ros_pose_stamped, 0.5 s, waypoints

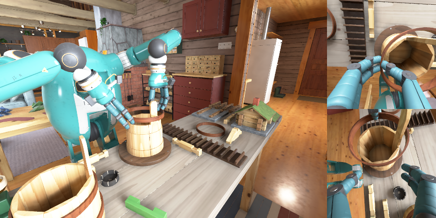R 431 -33 172, -1 52 -85, 99 -8 -6, 90, tips 0 -54 146, 12 53 147, -12 53 147. L 434 142 170, 0 -1 -100, -1 -100 1, 0, tips 0 6 145, 12 -7 146, -12 -7 146. Base. Camera 888 -268 364, -68 66 -31, 70 72 -1
right_pose: {position: {x: 0.4308, y: -0.0328, z: 0.1724}, orientation: {x: -0.713, y: -0.646, z: -0.180, w: 0.204}}
right_gripper: {position: 0.0899}
right_thumb: {thumb_x: 0.0000, thumb_y: -0.0542, thumb_z: 0.1459}
right_index: {index_x: 0.0115, index_y: 0.0525, index_z: 0.1470}
right_middle: {middle_x: -0.0115, middle_y: 0.0532, middle_z: 0.1466}
left_pose: {position: {x: 0.4337, y: 0.1421, z: 0.1702}, orientation: {x: 1.000, y: -0.004, z: 0.000, w: 0.004}}
left_gripper: {position: 0.0000}
left_thumb: {thumb_x: 0.0000, thumb_y: 0.0061, thumb_z: 0.1446}
left_index: {index_x: 0.0115, index_y: -0.0071, index_z: 0.1461}
left_middle: {middle_x: -0.0115, middle_y: -0.0073, middle_z: 0.1460}
base: {forward: 0.0000, left: 0.0000, turn_left: 0.000}

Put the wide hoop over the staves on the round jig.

right_pose: {position: {x: 0.4272, y: -0.0138, z: 0.1737}, orientation: {x: -0.727, y: -0.638, z: -0.168, w: 0.190}}
right_gripper: {position: 0.0898}
right_thumb: {thumb_x: 0.0000, thumb_y: -0.0544, thumb_z: 0.1459}
right_index: {index_x: 0.0115, index_y: 0.0529, index_z: 0.1470}
right_middle: {middle_x: -0.0115, middle_y: 0.0529, middle_z: 0.1467}
left_pose: {position: {x: 0.4337, y: 0.1419, z: 0.1705}, orientation: {x: 1.000, y: -0.004, z: 0.000, w: 0.005}}
left_thumb: {thumb_x: 0.0000, thumb_y: -0.0209, thumb_z: 0.1275}
left_index: {index_x: 0.0115, index_y: 0.0168, index_z: 0.1331}
left_middle: {middle_x: -0.0115, middle_y: 0.0152, middle_z: 0.1335}
base: {forward: -0.0001, left: 0.0002, turn_left: 0.000}
